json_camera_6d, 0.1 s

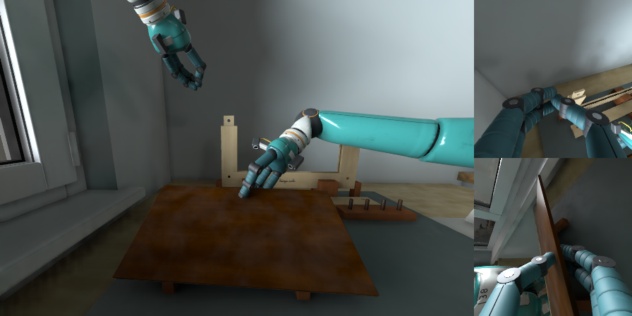R 17 68 312, -69 65 -33, 22 61 76, 1, tips 0 -4 143, 12 14 146, -12 14 145. L -113 -208 433, 28 46 84, 92 11 -37, 0, tips 0 6 145, 12 -3 146, -12 -3 146. Base. Head -29 10. Camera 235, 0 -98 -18
{"right": {"position": [0.017, 0.068, 0.312], "rotation": [-0.696, -0.449, 0.561, 0.216, 0.614, 0.759], "gripper": 0.001, "thumb": [0.000, -0.004, 0.143], "index": [0.012, 0.014, 0.146], "middle": [-0.012, 0.014, 0.145]}, "left": {"position": [-0.113, -0.208, 0.433], "rotation": [0.262, -0.883, 0.390, 0.922, 0.110, -0.370], "gripper": 0.000, "thumb": [0.000, 0.006, 0.145], "index": [0.012, -0.003, 0.146], "middle": [-0.012, -0.003, 0.146]}, "base": [0.000, 0.000, 0.000], "head": [-0.513, 0.180]}

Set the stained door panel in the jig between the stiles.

{"right": {"position": [0.020, 0.031, 0.318], "rotation": [-0.699, -0.561, 0.443, 0.119, 0.519, 0.846], "gripper": 0.000, "thumb": [0.000, 0.013, 0.133], "index": [0.012, -0.002, 0.139], "middle": [-0.012, 0.001, 0.139]}, "left": {"position": [-0.113, -0.208, 0.433], "rotation": [0.262, -0.882, 0.391, 0.923, 0.110, -0.370], "gripper": 0.000, "thumb": [0.000, 0.006, 0.144], "index": [0.012, -0.002, 0.146], "middle": [-0.012, -0.002, 0.145]}, "base": [0.000, 0.000, 0.000], "head": [-0.512, 0.180]}
